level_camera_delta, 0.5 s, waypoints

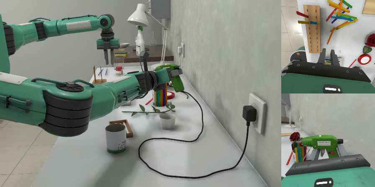R 116 256 1041, 69 3 72, 68 -37 -64, 55. L -172 277 1431, 1 100 4, 99 0 -12, 17. Base. Camera 438, -1 30 95, 100 4 0

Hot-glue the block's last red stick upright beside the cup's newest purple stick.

R501500500500500500499 L416503585502488500500 B500500500
